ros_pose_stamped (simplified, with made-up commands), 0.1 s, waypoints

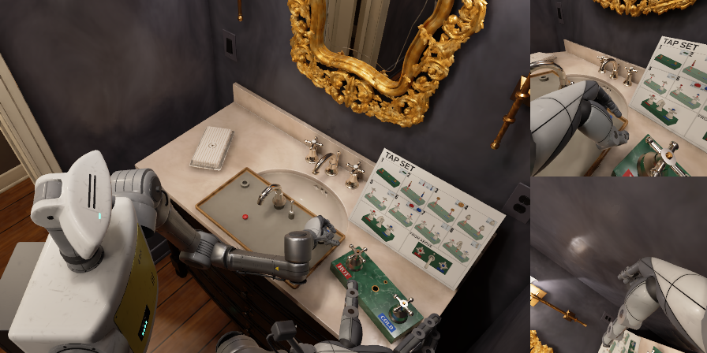R 583 -146 688, 50 85 -13, 86 -51 -3, 104, tips 9 -10 133, 25 112 135, 7 113 135, -11 113 131. L 618 365 117, 67 10 -74, 15 -99 0, 17, tips 15 -28 134, 17 -74 136, 7 -47 80, -11 -44 71. Base. Camera 402 -435 1288, -1 67 -74, 100 0 -1
right_pose: {position: {x: 0.5830, y: -0.1461, z: 0.6877}, orientation: {x: -0.658, y: -0.365, z: -0.567, w: 0.335}}
right_gripper: {position: 0.1037}
right_thumb: {thumb_x: 0.0088, thumb_y: -0.0100, thumb_z: 0.1331}
right_index: {index_x: 0.0249, index_y: 0.1123, index_z: 0.1349}
right_middle: {middle_x: 0.0065, middle_y: 0.1127, middle_z: 0.1353}
right_ring: {ring_x: -0.0114, ring_y: 0.1131, ring_z: 0.1313}
left_pose: {position: {x: 0.6181, y: 0.3646, z: 0.1167}, orientation: {x: -0.929, y: -0.069, z: -0.363, w: 0.025}}
left_gripper: {position: 0.0166}
left_thumb: {thumb_x: 0.0148, thumb_y: -0.0277, thumb_z: 0.1341}
left_index: {index_x: 0.0167, index_y: -0.0743, index_z: 0.1359}
left_middle: {middle_x: 0.0066, middle_y: -0.0468, middle_z: 0.0797}
left_ring: {ring_x: -0.0106, ring_y: -0.0437, ring_z: 0.0711}
base: {forward: 0.0000, left: 0.0000, turn_left: 0.000}

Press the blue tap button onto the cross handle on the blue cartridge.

right_pose: {position: {x: 0.5831, y: -0.1463, z: 0.6877}, orientation: {x: -0.658, y: -0.366, z: -0.567, w: 0.335}}
left_pose: {position: {x: 0.5960, y: 0.3860, z: 0.0958}, orientation: {x: -0.922, y: -0.147, z: -0.355, w: 0.054}}
left_gripper: {position: 0.0165}
left_thumb: {thumb_x: 0.0147, thumb_y: -0.0261, thumb_z: 0.1341}
left_index: {index_x: 0.0167, index_y: -0.0738, index_z: 0.1358}
left_middle: {middle_x: 0.0063, middle_y: -0.0472, middle_z: 0.0792}
left_ring: {ring_x: -0.0105, ring_y: -0.0438, ring_z: 0.0707}
